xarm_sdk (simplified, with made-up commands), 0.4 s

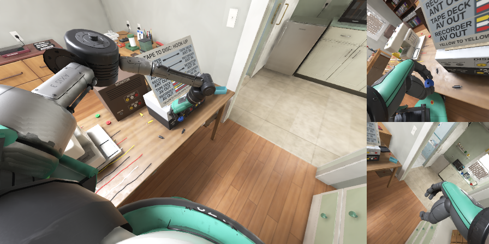R 314 -398 544, 14 0 -99, 99 0 14, 44, tips 16 17 125, 24 76 125, 6 76 125, -10 40 66, -21 39 59. L 469 187 192, 0 0 -100, 28 -96 0, 20, tips 15 -27 124, 24 -59 125, 6 -65 125, -10 -43 56, -22 -42 51. Base. Head 20 48. Camera 93 27 644, 59 23 -77, 34 -94 -2
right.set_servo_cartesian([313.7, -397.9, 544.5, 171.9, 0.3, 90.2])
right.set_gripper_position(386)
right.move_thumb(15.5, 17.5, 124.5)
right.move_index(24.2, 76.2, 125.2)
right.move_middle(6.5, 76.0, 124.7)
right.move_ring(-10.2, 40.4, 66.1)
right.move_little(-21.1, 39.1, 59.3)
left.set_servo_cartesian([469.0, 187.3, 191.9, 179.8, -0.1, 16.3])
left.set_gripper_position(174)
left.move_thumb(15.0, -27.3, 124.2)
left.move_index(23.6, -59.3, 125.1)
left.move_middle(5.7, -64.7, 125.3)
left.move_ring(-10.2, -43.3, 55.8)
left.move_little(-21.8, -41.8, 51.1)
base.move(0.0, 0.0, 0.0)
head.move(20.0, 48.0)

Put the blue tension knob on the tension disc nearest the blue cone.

right.set_servo_cartesian([314.3, -398.0, 544.3, 172.0, 0.3, 90.2])
right.set_gripper_position(390)
right.move_thumb(15.5, 17.3, 124.5)
right.move_index(24.2, 76.3, 125.2)
right.move_middle(6.4, 75.5, 124.7)
right.move_ring(-10.3, 40.5, 65.4)
right.move_little(-20.6, 38.9, 59.1)
left.set_servo_cartesian([469.5, 187.0, 191.7, 179.8, 0.0, 16.3])
left.set_gripper_position(41)
left.move_thumb(15.8, -38.7, 121.2)
left.move_index(22.7, -54.9, 123.0)
left.move_middle(5.5, -57.7, 122.1)
left.move_ring(-10.3, -43.6, 55.6)
left.move_little(-21.4, -41.8, 51.1)
base.move(-57.8, 57.5, -3.3)
